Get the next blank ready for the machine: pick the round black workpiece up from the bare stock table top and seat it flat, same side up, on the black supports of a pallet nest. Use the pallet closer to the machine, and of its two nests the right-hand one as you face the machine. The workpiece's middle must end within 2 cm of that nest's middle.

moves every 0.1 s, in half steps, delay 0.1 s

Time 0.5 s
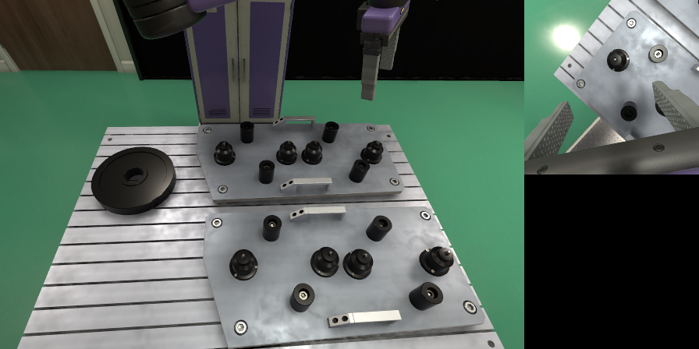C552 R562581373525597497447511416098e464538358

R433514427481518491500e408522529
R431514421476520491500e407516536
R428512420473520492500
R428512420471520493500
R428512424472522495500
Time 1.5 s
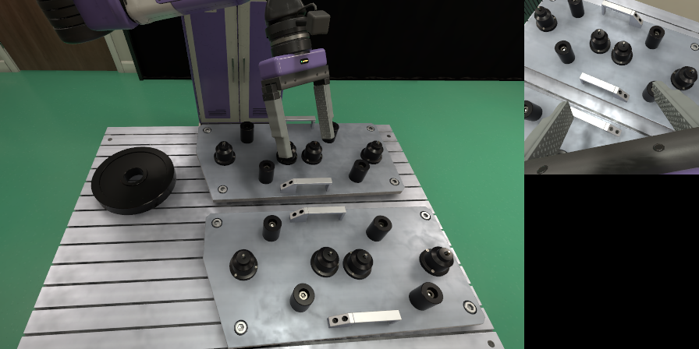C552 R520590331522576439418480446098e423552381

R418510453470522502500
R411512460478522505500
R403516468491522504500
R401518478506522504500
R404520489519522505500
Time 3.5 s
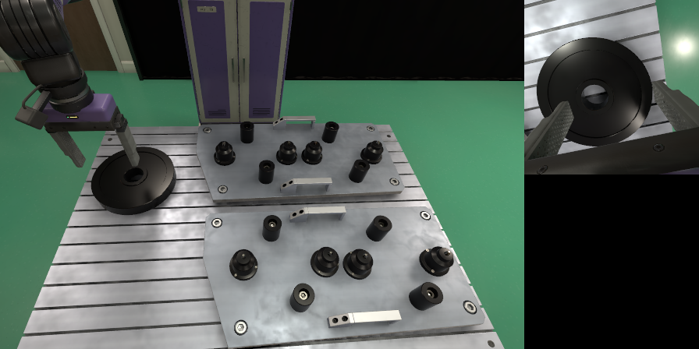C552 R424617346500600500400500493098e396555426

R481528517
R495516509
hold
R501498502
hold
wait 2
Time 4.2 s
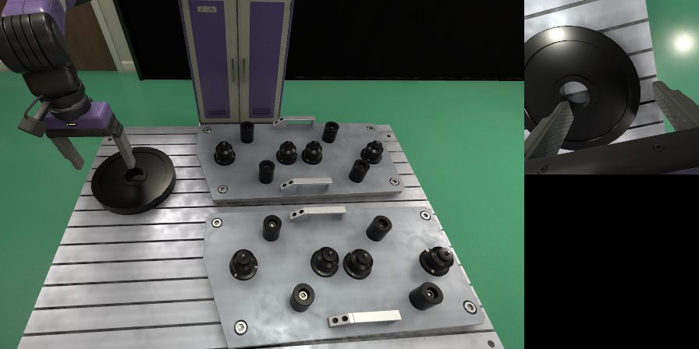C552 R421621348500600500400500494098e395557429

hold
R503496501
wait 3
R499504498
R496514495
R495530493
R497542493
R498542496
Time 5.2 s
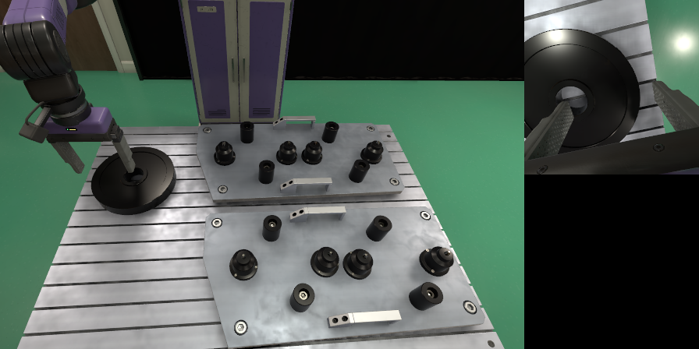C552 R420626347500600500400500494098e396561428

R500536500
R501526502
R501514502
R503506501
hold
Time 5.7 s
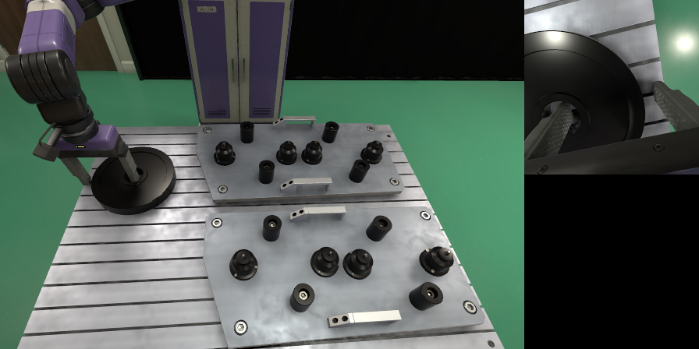C552 R420634347500600500400500494098e397565429

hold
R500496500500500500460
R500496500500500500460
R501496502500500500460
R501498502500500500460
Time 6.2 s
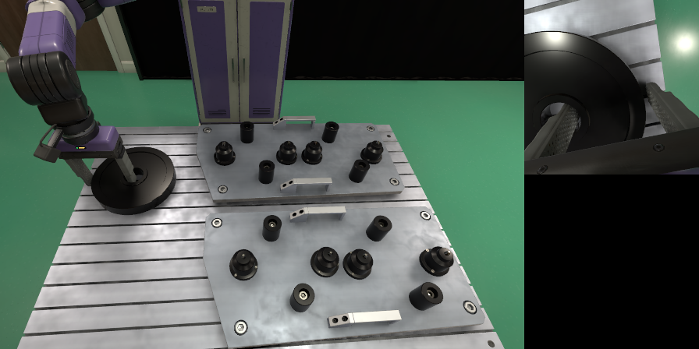C552 R420634347500600500400500493073e397565429

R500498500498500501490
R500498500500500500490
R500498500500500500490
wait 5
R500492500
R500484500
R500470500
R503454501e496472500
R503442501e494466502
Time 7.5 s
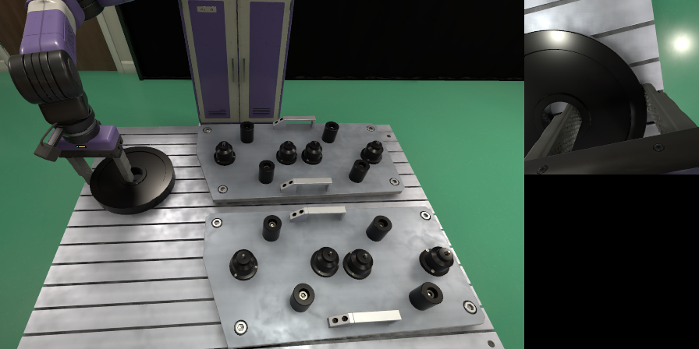C552 R420631347497600500400497493074e397562428

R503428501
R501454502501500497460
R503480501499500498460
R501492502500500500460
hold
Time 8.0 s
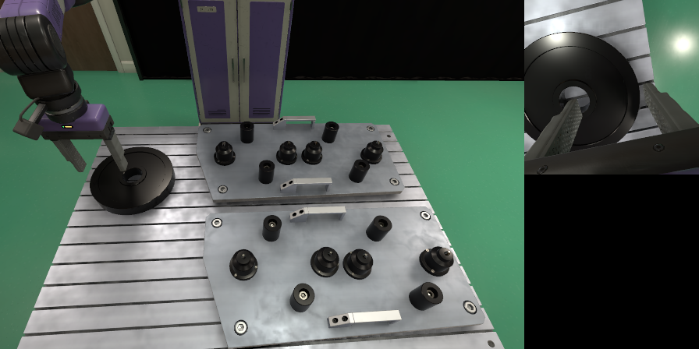C552 R420621347500600499400500493076e396557429

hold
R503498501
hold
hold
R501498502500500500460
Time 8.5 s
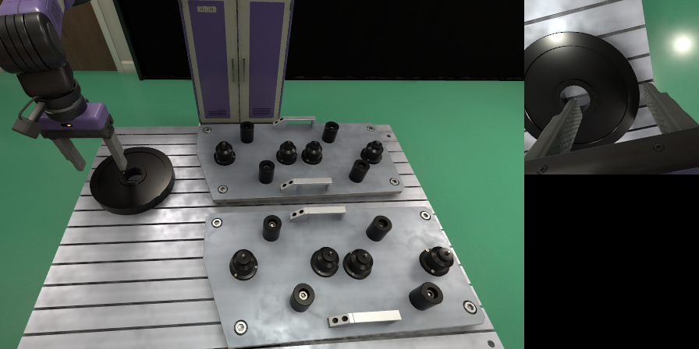C552 R420621347500600500400500493048e396556428

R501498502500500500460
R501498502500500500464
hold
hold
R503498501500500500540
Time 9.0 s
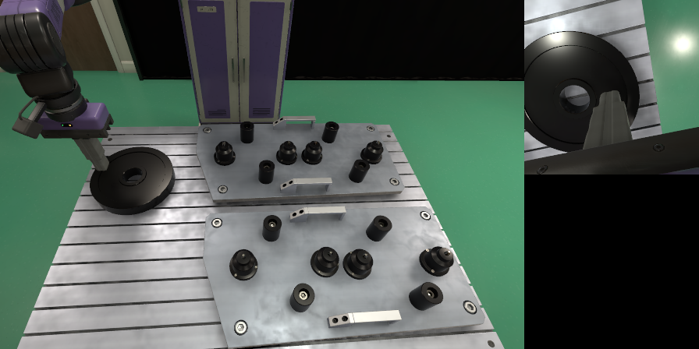C552 R420621347500600500400500493000e396557428

R503496501500500500540
R500496500500500500540
R500498500500500500540
R501498502500500500540
R501498502500500500540
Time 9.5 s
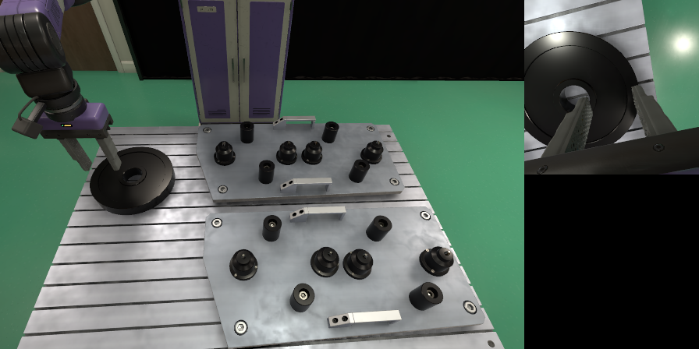C552 R420621347500600500400500493082e396557428

R501496502500500500527
hold
R502500499
R500508500
R498518501
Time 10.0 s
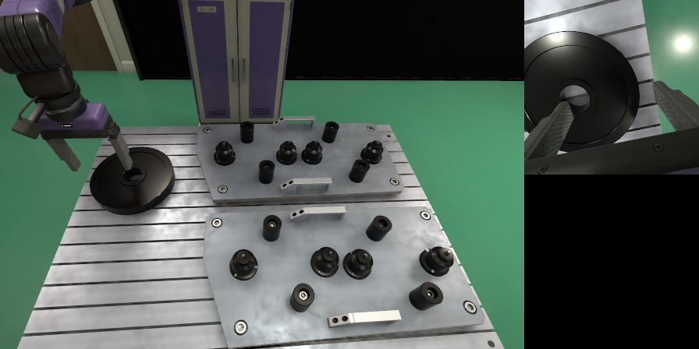C552 R420622347500600500400500493098e396557428

R498534501
R498544501
R498542501
R501536502
R503524501
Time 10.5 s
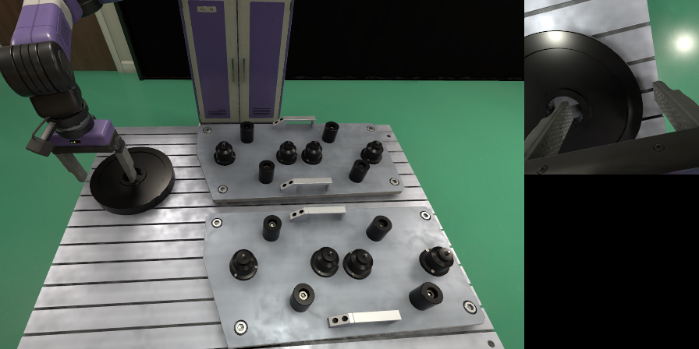C552 R419633347500600500400500493098e397564429

R503514501
hold
hold
R500496500500500500460
R500496500500500500460
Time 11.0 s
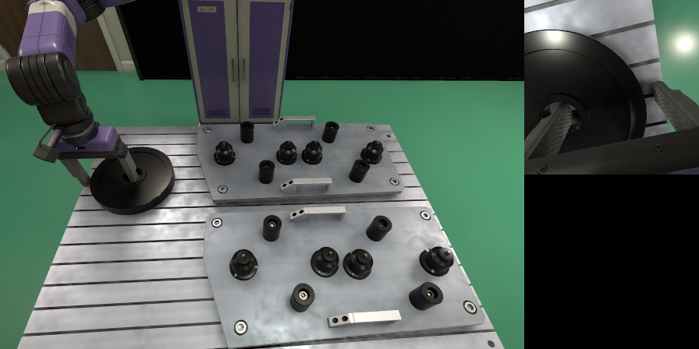C552 R419635347500600500400500493098e397565429

R501498502500500500460
R501498502500500500460
R500498500498500501490
R500498500498500501490
R500498500500500500490
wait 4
R500492500
R500484500
R500470500
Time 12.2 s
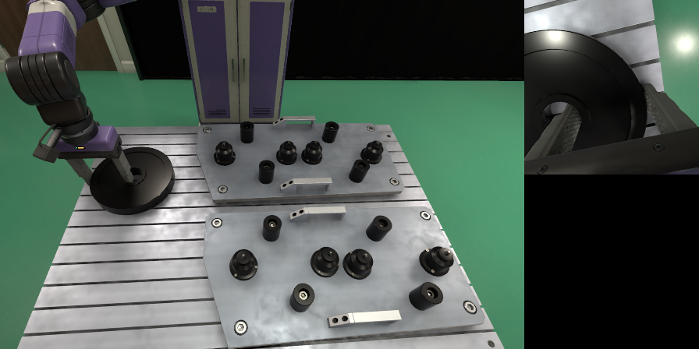C552 R419634347500600500400500493074e397565429

R501456502e496474500
R504442500e494464501
R503428501
R504438500
R503458501
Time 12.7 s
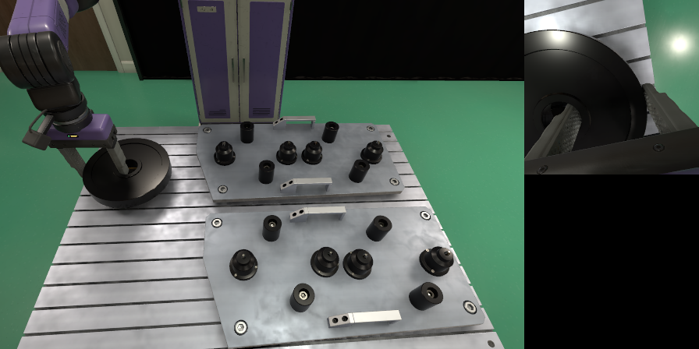C552 R419623347498600500400498493074e396557428

R503478501
hold
R503488503499500494500
R503488503
R503486501500500491500
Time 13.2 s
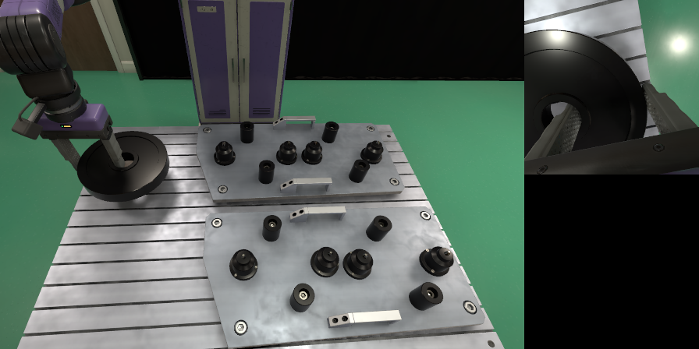C552 R419621347498600500400498493074e396556429

R504478500
R506464499
R514446496
R526434489
R550438474
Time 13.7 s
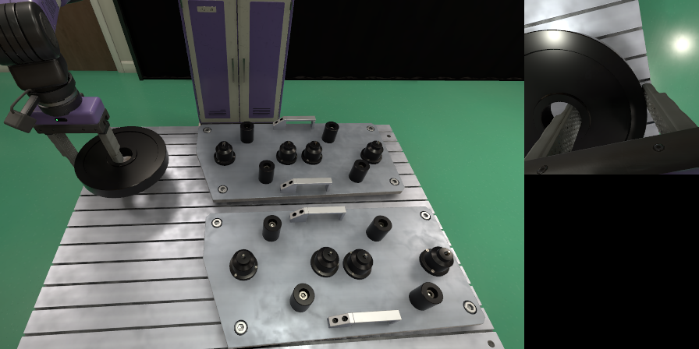C552 R421614346500600500400500493074e396552426

R572450460e519476437
R588466451e525482426
R593480449499500494500e530490424
R595490448e538498418
R594486446e542494421
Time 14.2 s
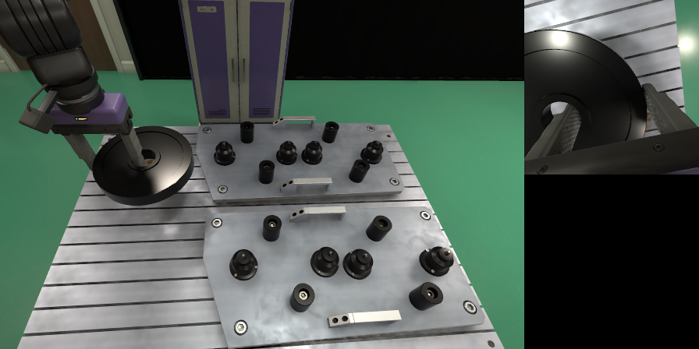C552 R444607332499600500400499494074e403548406

R595490448e548500420
R593488449e551500426
R593486449e557498425
R592488447e562500427
R592488447e566494430
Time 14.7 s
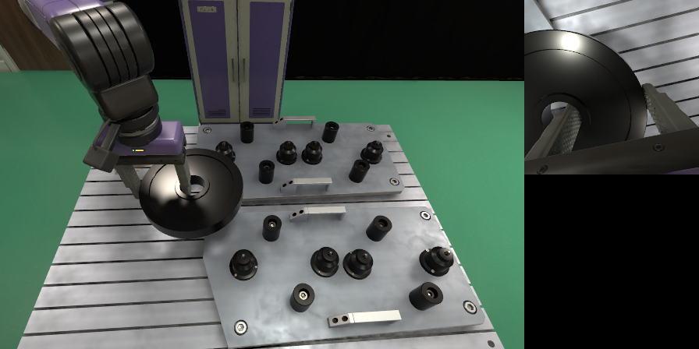C552 R467607318499600501400499494074e419548384

R593486449
R593488449
R594486446
R593492449e585498444
R588500451e583500451
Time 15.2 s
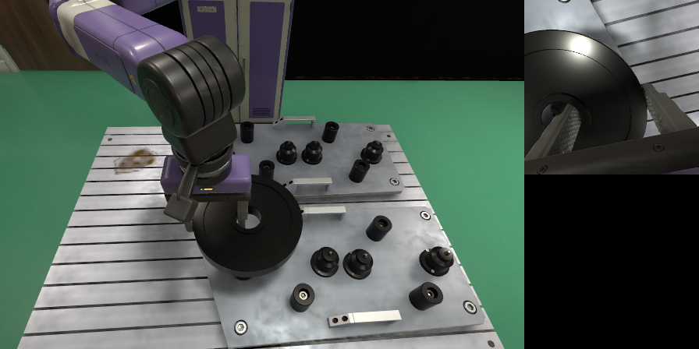C552 R495608301499600501400500494074e441547367

R565516463
R539532479
R516528491
R506518498e503512497
R499508503e496506500
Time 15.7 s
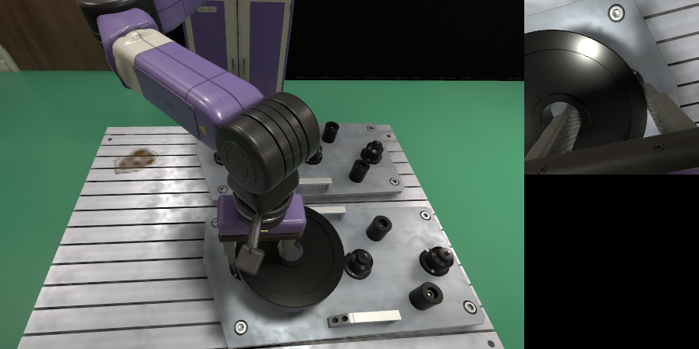C552 R505617295499600500400499493074e452551362

R500504504e494506501
R499500503
hold
hold
R499506503500500500524
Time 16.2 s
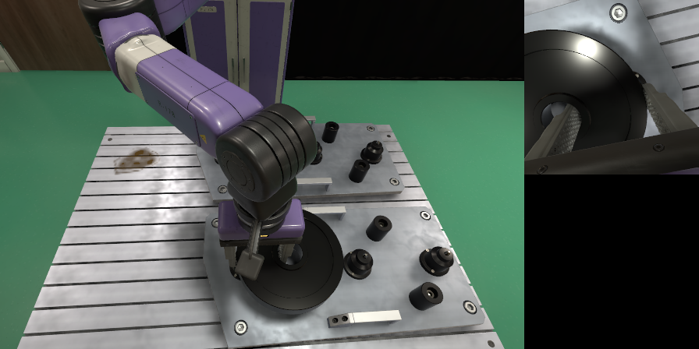C552 R505618295500600500400500493074e452551362

hold
R499500503
R499492503
R501486502
R501478502
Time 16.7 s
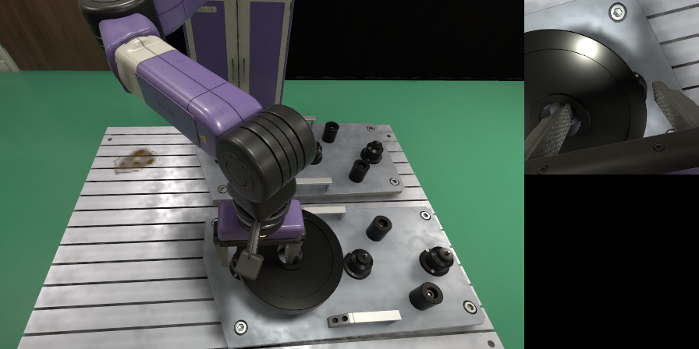C552 R505617295500600500400500493098e451551362

R501462502
R499448503498500501500
R499442503491500500500
R500444500481500497512
R500450500472500497500e453472523
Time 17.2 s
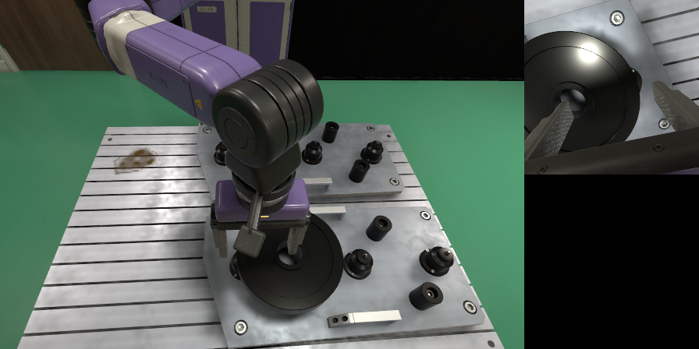C552 R505605295501600493400501493098e447546364

R499458503466500497500
R499462507465500495500
R500462509465500495500
R498464512465500495500
R498466516463500496500
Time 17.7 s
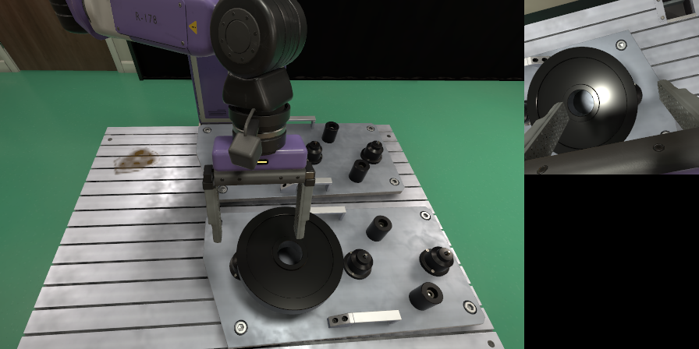C552 R505595297504592460400501493110e433543372

R499466518463500496500
R499468518465500495500
R498468520465500495500
R497470523465500495500
R499472522466500497500
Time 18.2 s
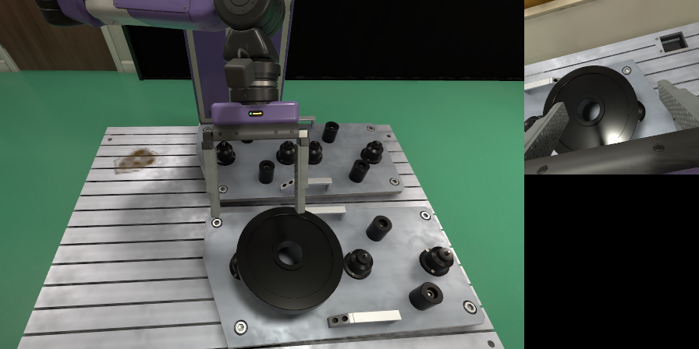C552 R504586302507573432400503493110e421546382

R499472522468500496500
R498474520477500497500
R499480518487500499500
R500490511
R500496504
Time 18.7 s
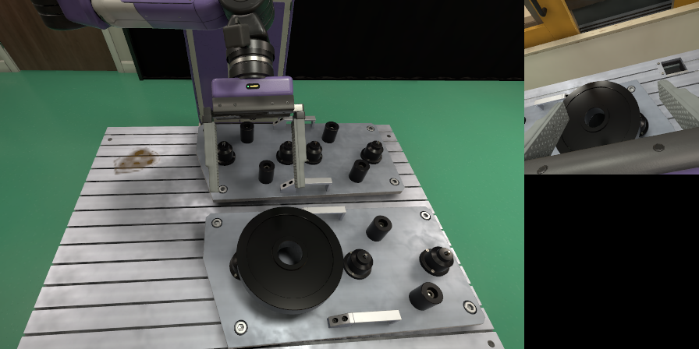C552 R504581307508559420400503492110e417549386

R501498502500500500500
hold
hold
hold
hold
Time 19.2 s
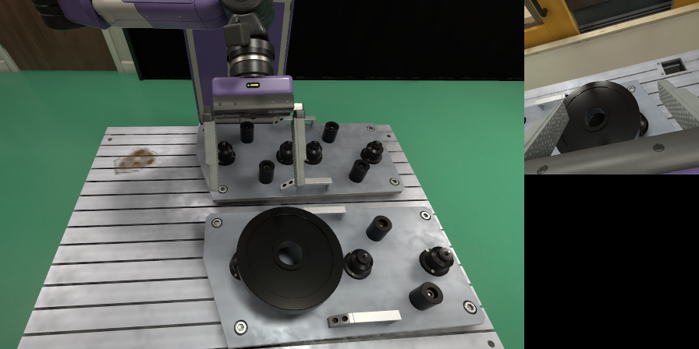C552 R504581307508559420400503492110e417549386

hold
hold
hold
hold
hold
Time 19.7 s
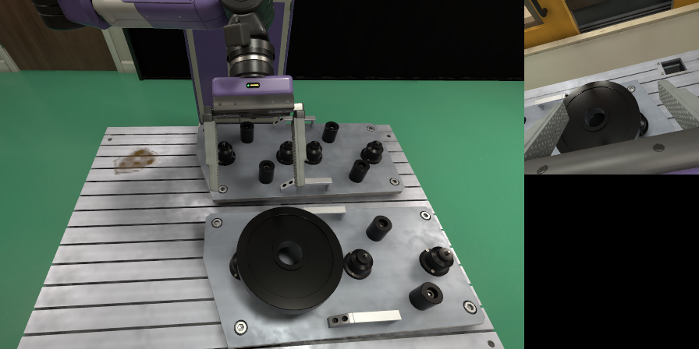C552 R504581307508559420400503492110e417549386

done
